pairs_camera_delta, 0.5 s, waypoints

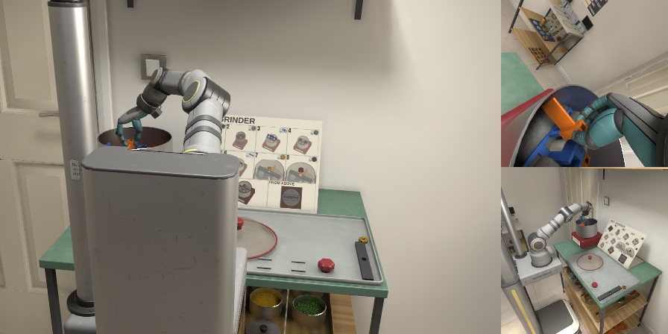R -349 -73 1453, -4 87 49, -100 -7 3, 13, tips 12 27 104, 20 53 105, 5 53 105. Base. Camera 1506, 4 -93 -37

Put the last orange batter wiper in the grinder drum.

position x=+2 y=+4 z=-1 rotation rx=-0.3 ry=-0.1 rz=+0.2 grip=-13 thumb thumb_x=+2 thumb_y=+15 thumb_z=-5 index index_x=-1 index_y=-7 index_z=-2 middle middle_x=+1 middle_y=-6 middle_z=-3 | base forward=+0 left=+0 turn_left=+0.0
